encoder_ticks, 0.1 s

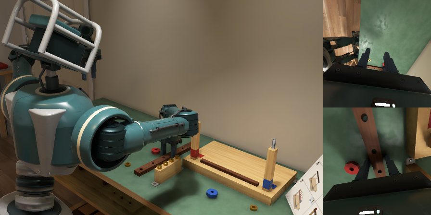R joints 84 8 -102 62 -89 76 -123, 539 -29 18, -1 -1 -100, -4 -100 1, 45. L joints 122 63 -92 101 110 -113 -50, 400 331 335, -1 1 -100, 100 -2 -1, 39. Torso joints 365. Base. Camera -477 -886 764, 70 62 -36, 67 -74 2
2998,2140,886,2755,1031,2914,650,45,3432,2769,999,3200,3298,762,1482,39,365,0,0,2048

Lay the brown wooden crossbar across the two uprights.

2996,2139,885,2752,1029,2911,648,45,3432,2769,999,3200,3298,762,1482,39,365,0,0,2048
